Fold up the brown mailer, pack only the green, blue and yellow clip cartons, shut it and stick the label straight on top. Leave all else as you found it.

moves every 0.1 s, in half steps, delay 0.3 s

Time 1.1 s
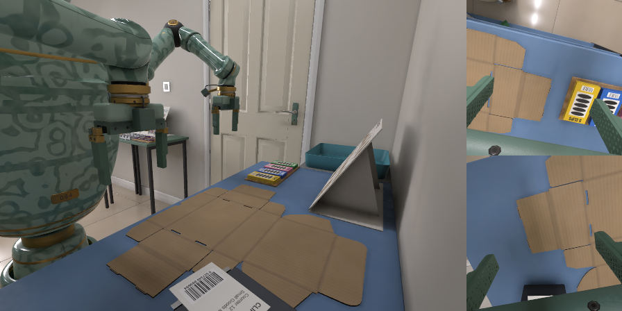C514 R456537353500600500555500584110e413473295 L495532461499600500554501584110e444440496

hold
B500502500
B499507499
L500500502 B498514499
B497521498
B496527498
R500498502 B495533497
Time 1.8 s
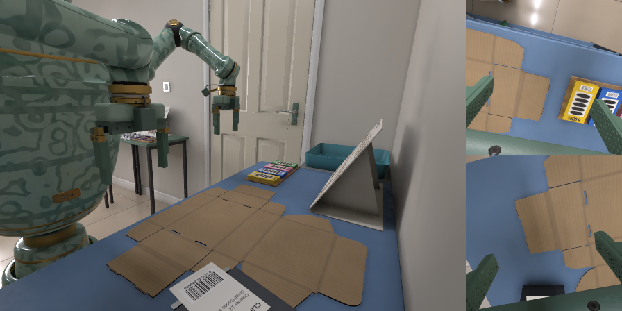C514 R457537354500600500555500584110e414473296 L496532462499600500554500584110e444440497

B494538497
B493543497
B493546496
B493548496
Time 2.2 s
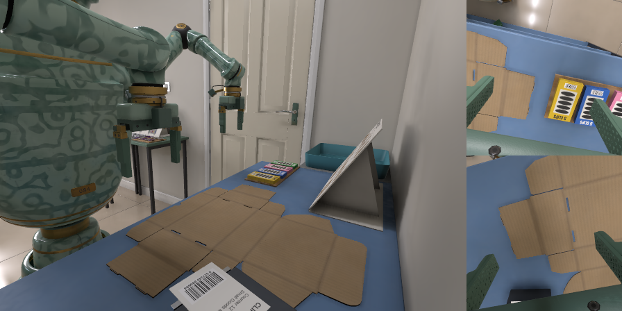C514 R462537364500600500555500583110e417473306 L502532472499600500555500584110e449440506

B493549496
B493550496
B493549496
B493546496
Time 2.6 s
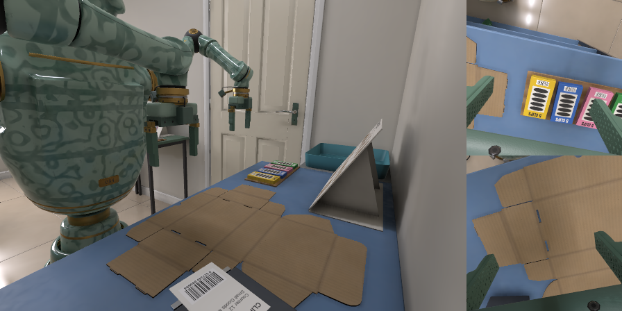C514 R469537381500600500556500583110e424473323 L510532489499600500556501583110e458440523

B494543496
B494539497
B495533498
B496528498
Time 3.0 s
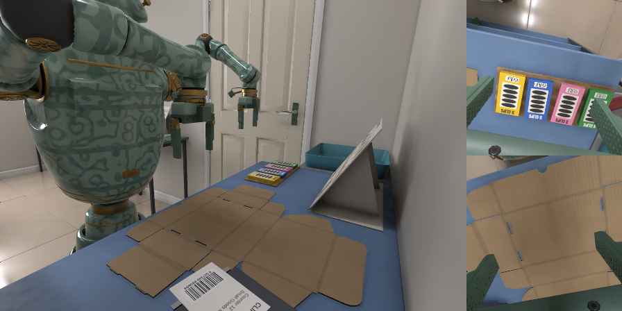C514 R478537399500600500557500582110e432473341 L520532506499600500557501582110e468440540

B497522498
B498515499
L498498498
hold
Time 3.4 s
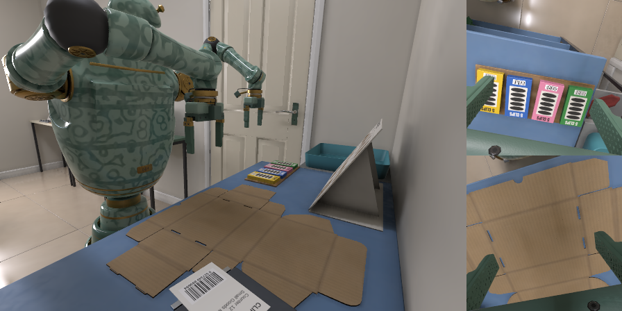C514 R483537410500600500558500582110e438473353 L526532517499600500557501582110e475440553

hold
hold
hold
E496498
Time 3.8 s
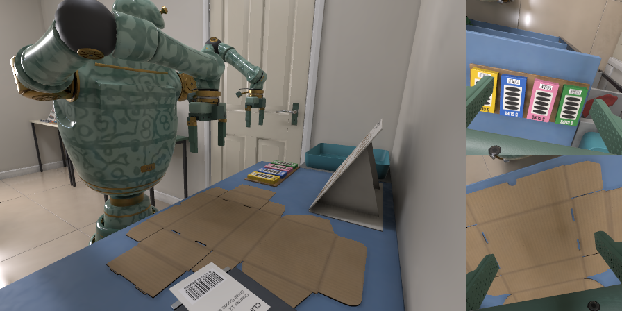C514 R484537412500600500558500582110e439473357 L528532519499600500557501582110e477440556

E476490
E447479
E423469
E417467
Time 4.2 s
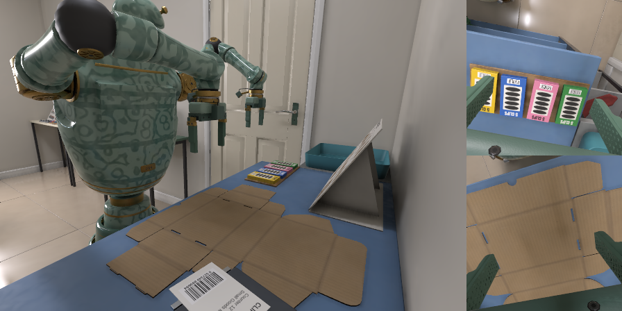C514 R484537412500600500558500582110e439473357 L528532519499600500557501582110e477440556

E434474
hold
hold
hold
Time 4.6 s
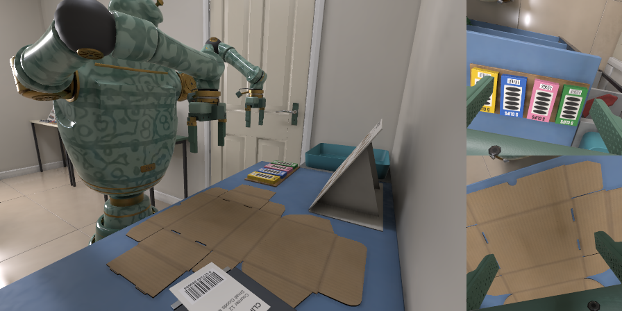C514 R484537412500600500558500582110e439473357 L528532519499600500557501582110e477440556

hold
hold
hold
hold
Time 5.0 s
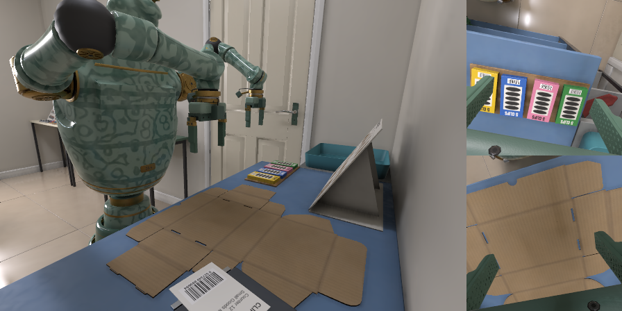C514 R484537412500600500558500582110e439473357 L528532519499600500557501582110e477440556

hold
R497500505503502501500
R495498512507504502500e500500500
R493498519513506502500e496500495
R491498524518508503500e493500492
R487496533522512504500e493500492
R486492542527516506500e493504490
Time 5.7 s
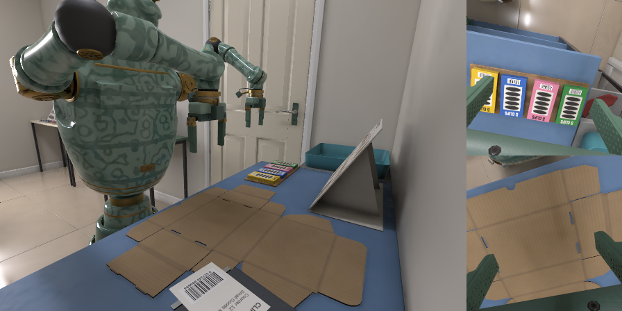C514 R484537414499600503559498580110e439473357 L528532519499600500557501582110e477440556

R484486549532518509500e493504490
R486480555537522512500e490504486
R485474561541528512500e490504486
R487464565547534517500e486504483
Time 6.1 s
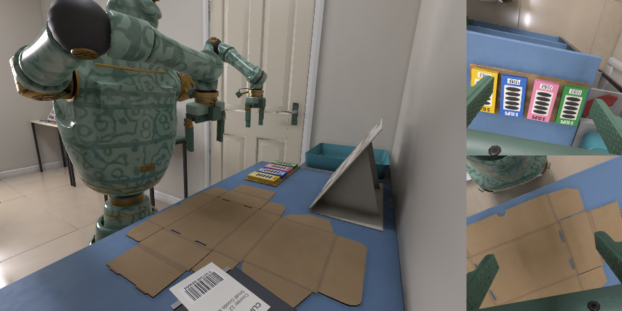C514 R481536421497598521567487573110e438473355 L528532519499600500557501582110e477440556

R490452568550538520500e486506483
R496440568554544525500e486508483
R503430564558548530500e483510480
R515418556561554534500e481508479
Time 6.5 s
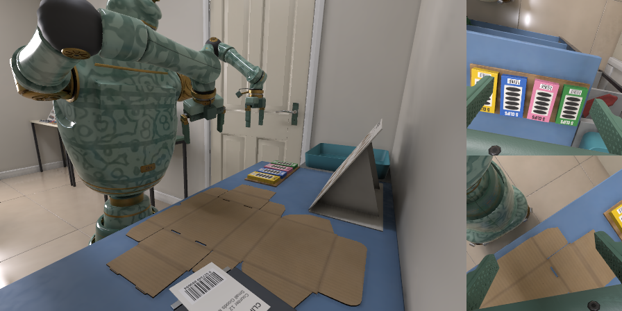C514 R479529434495587550583476551110e436473353 L528532519499600500557501582110e477440556

R524410545562558539500e481510479
R537404532565562547500e478512475
R552404513565564553500e481512481
R565408493566568557500e476512476
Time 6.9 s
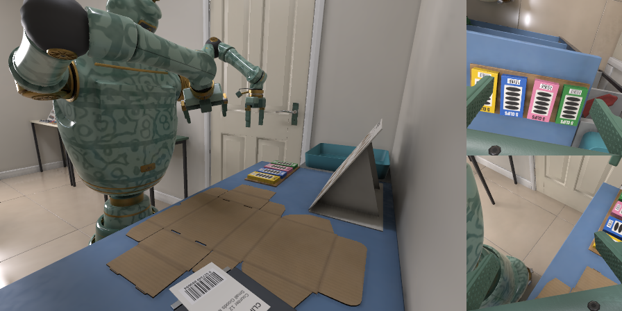C514 R481514447503559581598484508110e433474349 L528532519499600500557501582110e477440556

R573418473565570561500e476510478
R579432450566572565500e477512480
R583454430566572570500
R578478415564572572500
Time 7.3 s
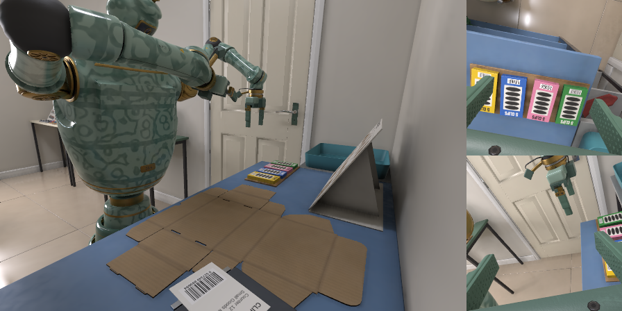C514 R492496448529524592589528464110e428476345 L528532519499600500557501582110e477440556

R570502401562572573500
R558528390559574576500e475516480
R540552387557572576500e476514482
R520572389551570576500e476510484
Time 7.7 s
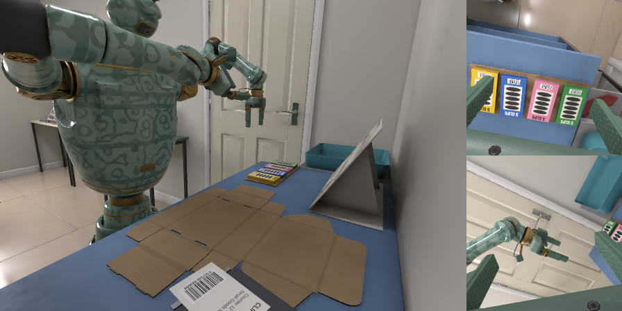C514 R509488433566509575537582457110e423477341 L528532519499600500557501582110e477440556

R498584392548570575500e474510483
R476594401542568575500e477506486
R454598412537564572500e477504488
R436596421530560570500e477502488
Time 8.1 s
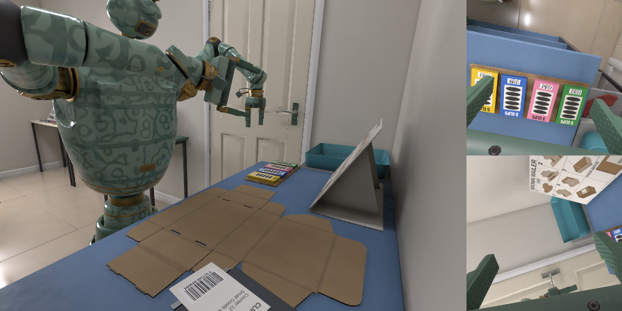C514 R516500410587529541472596493110e418479337 L528532519499600500557501582110e477440556

R420592433525556568500e477504488
R411582444520552565500e480504489
R402572453516548564500e480504489
R399560464512540559500e483500493
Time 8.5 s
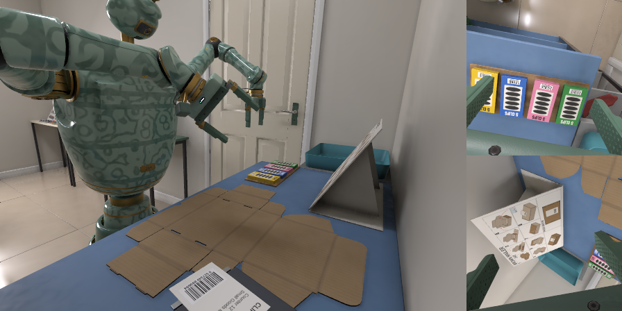C514 R505520392576563516436568536110e412481334 L528532519499600500557501582110e477440556

R401548470508536554500e486498496
R405538477505530549500e486500494
R411528482503526543500e486502494
R420520485502520539500e491502497
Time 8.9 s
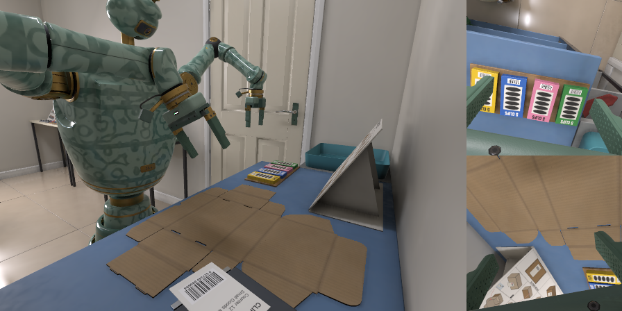C514 R485534383546589505431532565110e408482331 L528532519499600500557501582110e477440556

R429512486501516535500e491500497
R438508490499514530500e493500498
R448504493498512526500e495500497
R458502494498508520500e495500497
